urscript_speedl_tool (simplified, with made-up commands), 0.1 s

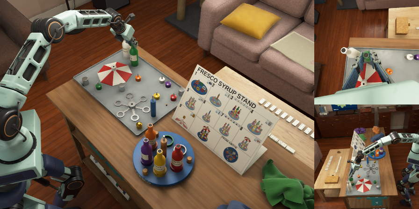R -139 1027 1310, 24 86 44, 87 0 -49, 20. Base. Camera 1184, -1 76 65, 100 1 0

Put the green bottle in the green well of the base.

speedl(in_tool([0.008, 0.002, 0.000, 0.00, 0.00, 0.00]), a=5)
rq_move(255)
set_base([0.000, 0.000, 0.00])
